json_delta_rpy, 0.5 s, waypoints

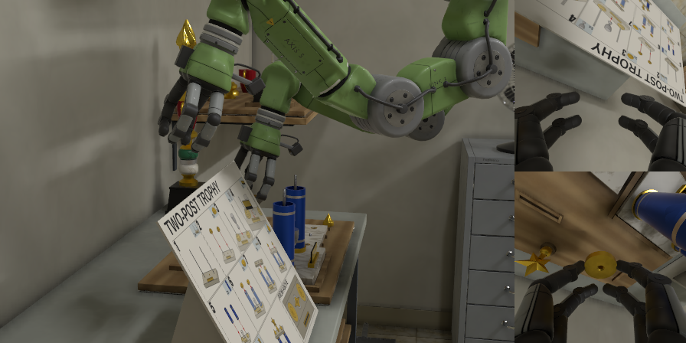R 509 17 905, 29 20 -94, -57 82 0, 41, tips 19 -28 147, 18 29 146, -18 11 142, -18 -12 142. L 507 471 1084, 35 19 -92, -49 87 -1, 54, tips 18 35 134, 18 -35 134, -18 -34 134, -18 35 134. Base. Camera 157 1587 1270, 20 -96 -19, -98 -20 0

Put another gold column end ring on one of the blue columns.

{"right": {"position": {"x": -60.1, "y": 22.7, "z": 91.3}, "rotation": {"roll": -0.1, "pitch": 0.5, "yaw": -1.0}, "grip": 0.21, "thumb": {"thumb_x": -0.1, "thumb_y": 13.2, "thumb_z": -3.4}, "index": {"index_x": 0.0, "index_y": -19.3, "index_z": -5.4}, "middle": {"middle_x": 0.0, "middle_y": -0.1, "middle_z": 0.0}, "ring": {"ring_x": 0.0, "ring_y": 0.1, "ring_z": 0.0}}, "left": {"position": {"x": 0.0, "y": -0.3, "z": 0.2}, "thumb": {"thumb_x": 0.0, "thumb_y": 0.0, "thumb_z": -0.1}, "index": {"index_x": 0.0, "index_y": -0.4, "index_z": 0.2}, "middle": {"middle_x": 0.0, "middle_y": 0.0, "middle_z": -0.3}, "ring": {"ring_x": 0.0, "ring_y": -0.4, "ring_z": -0.1}}, "base": {"forward": 0.0, "left": 0.5, "turn_left": 0.0}}
